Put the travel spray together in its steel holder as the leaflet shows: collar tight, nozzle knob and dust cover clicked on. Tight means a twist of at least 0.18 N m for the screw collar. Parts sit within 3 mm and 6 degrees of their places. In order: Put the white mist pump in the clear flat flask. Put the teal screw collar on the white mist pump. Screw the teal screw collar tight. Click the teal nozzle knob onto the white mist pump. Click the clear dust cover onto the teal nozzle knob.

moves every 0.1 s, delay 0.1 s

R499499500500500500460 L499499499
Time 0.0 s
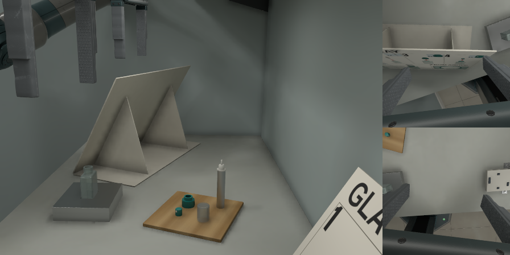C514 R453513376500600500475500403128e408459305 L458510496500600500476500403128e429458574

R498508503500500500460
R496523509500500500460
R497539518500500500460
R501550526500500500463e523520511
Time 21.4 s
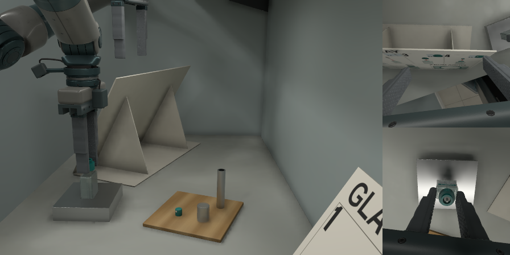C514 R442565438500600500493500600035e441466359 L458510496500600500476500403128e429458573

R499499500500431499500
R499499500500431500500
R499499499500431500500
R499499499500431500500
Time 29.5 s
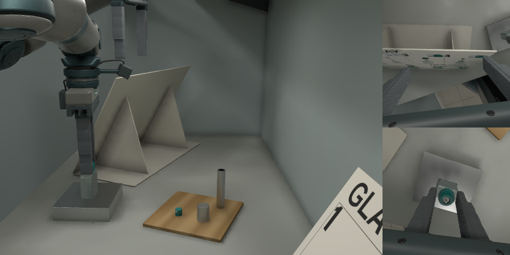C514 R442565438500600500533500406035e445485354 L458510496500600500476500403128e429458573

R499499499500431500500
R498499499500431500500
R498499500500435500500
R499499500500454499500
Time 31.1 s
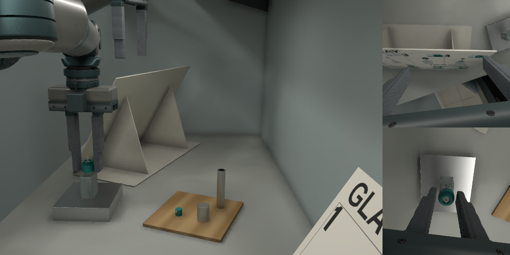C514 R442566438500600500597500476026e445488354 L458510496500600500476500403128e429458573

R499499499500567500500
R499499499500568500500e499493501
R499500499500569500500
R499500499500569500500
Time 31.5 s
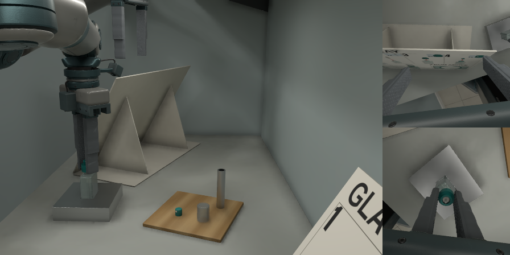C514 R442566438500600500551500414026e445485354 L458510496500600500476500403128e429458574

R499500499500569500500e499492501
R499499499500569500500
R499499499500569500500
R499500499500569500500e499492502
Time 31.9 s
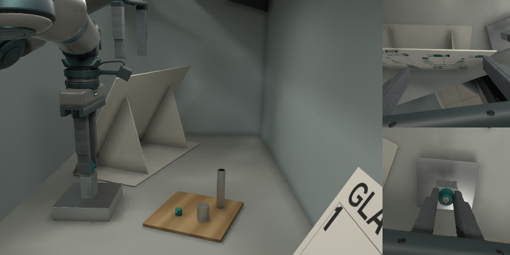C514 R442566438500600500471500404026e445482355 L458510496500600500476500403128e429458573

R499500499500569500500
R499500499500569500500
R499500499500569500500e498489503
R499500499500569500500
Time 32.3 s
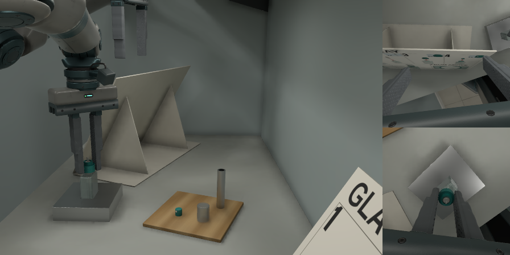C514 R442566438500600500410500457026e444478355 L458510496500600500476500403128e429458574

R499500500500568500500
R499500500500568500500
R499500500500569500500e498489504
R499500500500569500500
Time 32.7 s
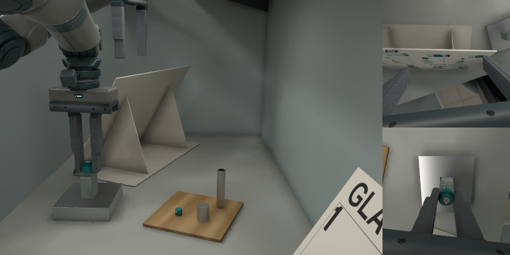C514 R442566438500600500407500537026e443474357 L458510496500600500476500403128e429458573

R499500500500569500500
R499500500500569500500
R499500499500569499500e497486504
R499500499500569499500
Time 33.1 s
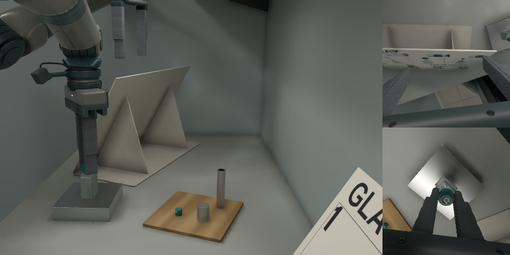C514 R442566438500600500464500593026e442470358 L458510496500600500476500403128e429458573

R499500499500569499500
R499500500500569500500e496485507
R499500500500569500500
R499500500500568500500
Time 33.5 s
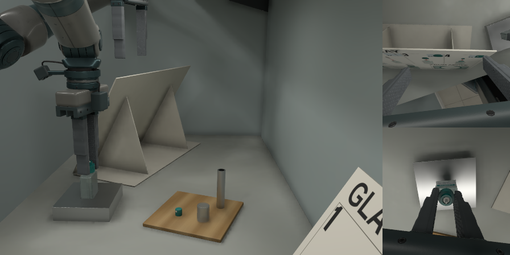C514 R442566438500600500545500589026e441464360 L458510496500600500476500403128e429458573

R499500499500565499500
R499500499500546499500
R499500499500521499510
R499500499500487500509
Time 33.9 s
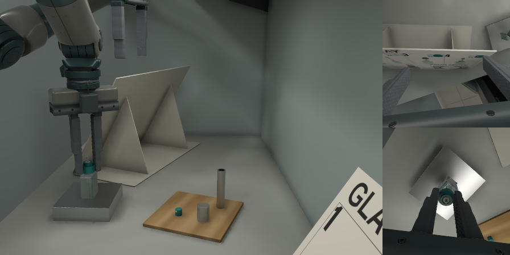C514 R442566438500600500591500541031e440460362 L458510496500600500476500403128e429458573

R499499499500460500500
R499498500500444500500e505514493
R499499499500438500500
R499499500501437499500
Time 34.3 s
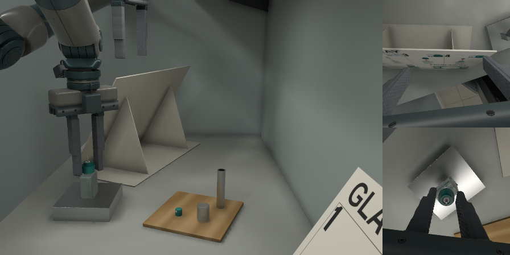C514 R442566438500600500564500577035e441464360 L458510496500600500476500403128e429458573

R499500499500437500500
R499499499500437500500
R499499499500436500500e503513496
R499499500501436500500
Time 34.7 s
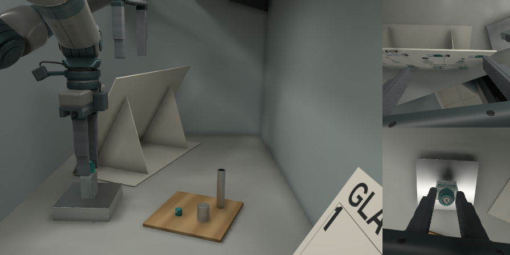C514 R442566438500600500494500600035e442470358 L458510496500600500476500403128e429458573

R499499500501437500500
R499499499500437500500
R499499499500437499500
R499499500500437499500e503512497
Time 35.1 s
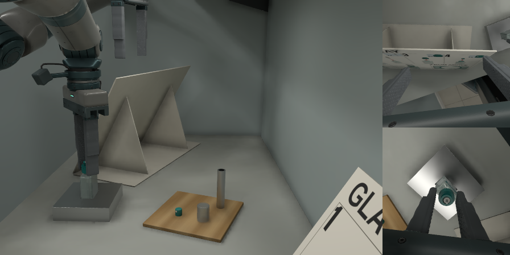C514 R442566438500600500426500568035e443474357 L458510496500600500476500403128e429458573

R498500500500440500500
R499499500500458500500
R499499499500481500465
R499499499500512500500e499496500
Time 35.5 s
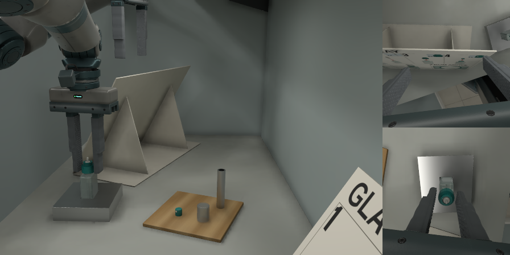C514 R442566438500600500401500511035e444477356 L458510496500600500476500403128e429458573

R499500499500536500500
R499500499500550500500
R499500499500556500500
R499500499500557500500
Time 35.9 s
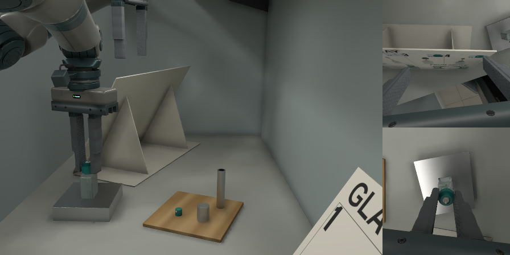C514 R442566438500600500413500549026e443474357 L458510496500600500476500403128e429458573

R499500500500557500500e498489504
R499500500500557500500
R499500500500557500500
R499500500500557499500
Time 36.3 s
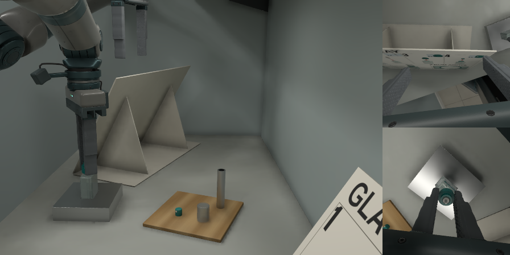C514 R442566438500600500464500593026e442470358 L458510496500600500476500403128e429458573

R499500499500556499500
R499500499500549499500
R499500499501541500500
R499500500501536500500e498492503
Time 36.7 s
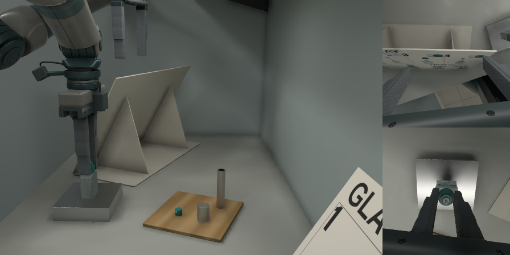C514 R442566438500600500527500596026e442467359 L458510496500600500476500403128e429458573

R499500500500532500500
R499500500500523500500
hold
hold
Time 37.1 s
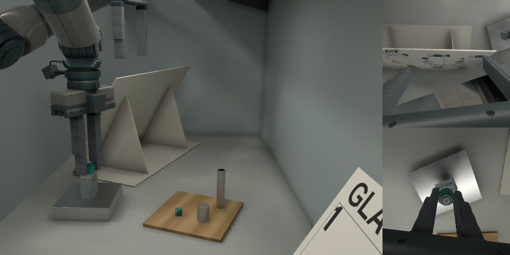C514 R442566438500600500557500582026e441464360 L458510496500600500476500403128e429458573

hold
hold
R499499499500510499500
R499499499500517499500
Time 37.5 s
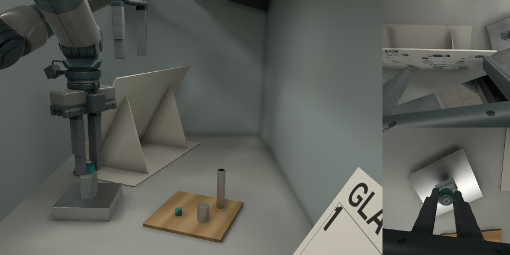C514 R442566438499600500559500581026e441464360 L458510496500600500476500403128e429458573

R499499499500516500500
R499499500500509500500
hold
hold
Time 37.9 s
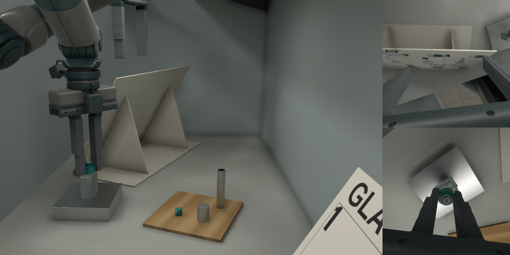C514 R442566438500600500570500571026e441463361 L458510496500600500476500403128e429458573

hold
R499499500500501500516
hold
hold
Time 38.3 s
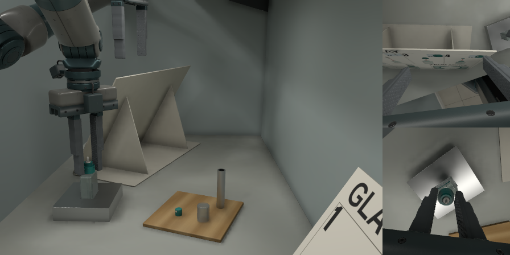C514 R442566438500600500571500570042e441463361 L458510496500600500476500403128e429458573

hold
R499497499
R499487499501496500500
R499474499501490500500
R502467498500475500500
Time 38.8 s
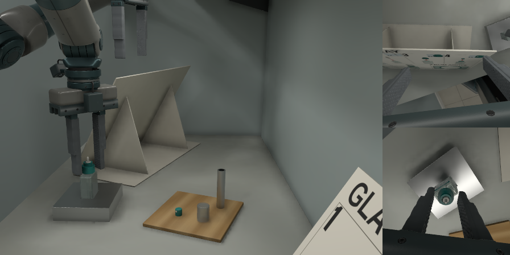C514 R443564438500600500569500572042e440461360 L458510496500600500476500403128e429458573

R506467497500461500500
R517478494500449500500e503517485
R526491492500444500500
R533502490500442500500
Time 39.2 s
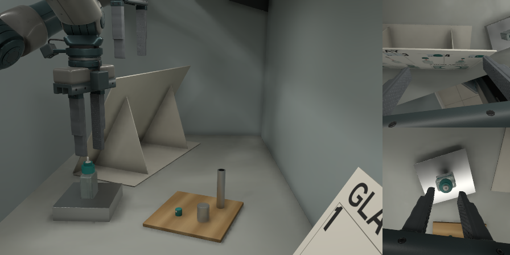C514 R446554437500600500529500596042e440464355 L458510496500600500476500403128e429458573

R534509490500442499500
R533512490500442499500
R533514490500441499500
R533515490500441499500
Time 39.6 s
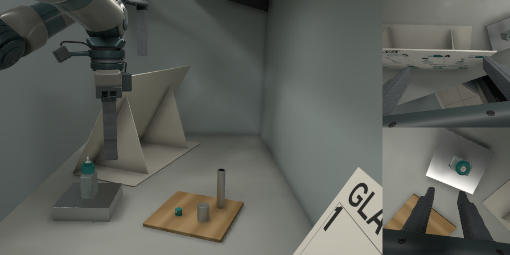C514 R458557434500600500461500592042e442475352 L458510496500600500476500403128e429458573

R533517490500441499500
R533518490500441499500
R532518491500441500500
R532517491500441499500
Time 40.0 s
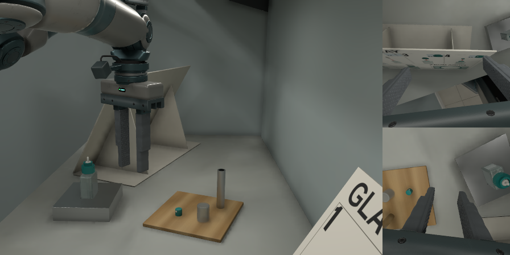C514 R470564431500600500410500544042e444485351 L458510496500600500476500403128e429458573

R532517491501441499500
R532517491501441499494
R531518490500441499500
R530519491500441499500
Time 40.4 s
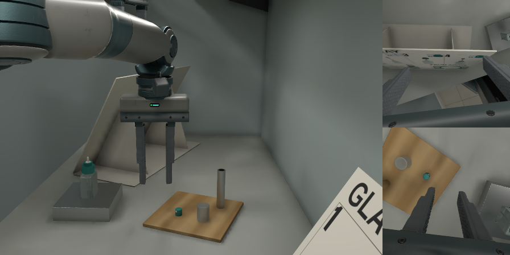C514 R482570428499600501403500475036e445493352 L458510496500600500476500403128e429458574

R525520492500451499500
R517520495500466499500
R509517497500481499500
R503511498
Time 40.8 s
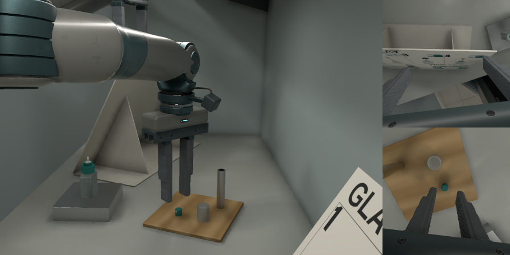C514 R490577426499600500429500429036e446499353 L458510496500600500476500403128e429458574

R500505499
hold
hold
hold
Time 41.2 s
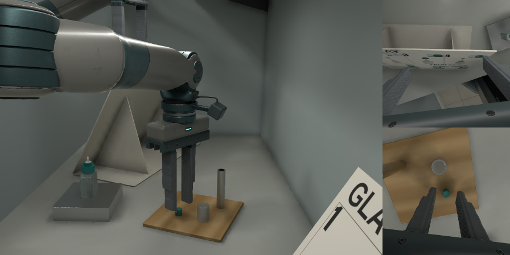C514 R491579425500600500433500426036e446500353 L458510496500600500476500403128e429458574

R499505500
R499510500500500500492
R498513500
R498510500
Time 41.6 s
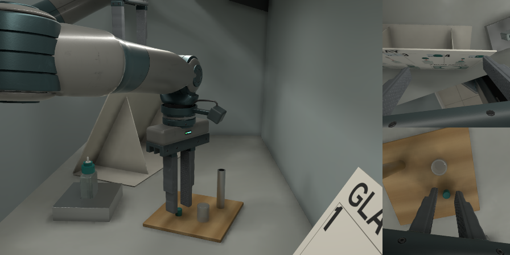C514 R491582426500600500433500426028e446501354 L458510496500600500476500403128e429458574

R498506499
hold
hold
hold
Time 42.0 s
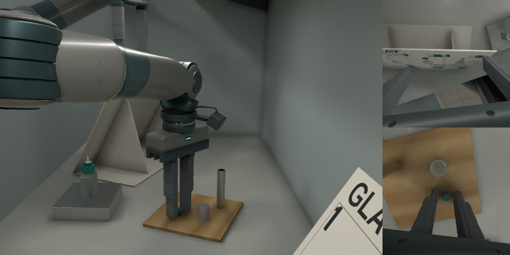C514 R490584426500600500433500426028e446502354 L458510496500600500476500403128e429458574

R499499500500500500472
hold
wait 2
R499499499
hold
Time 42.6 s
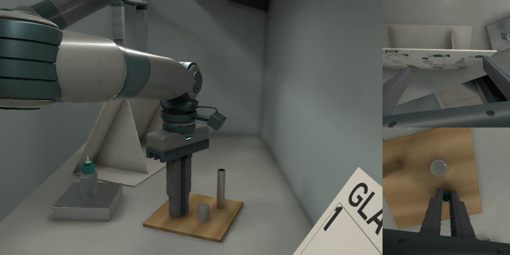C514 R491584426500600500433500426013e446502354 L458510496500600500476500403128e429458574

hold
R496485500
R491470501
R479458505
R465455508
R452458512
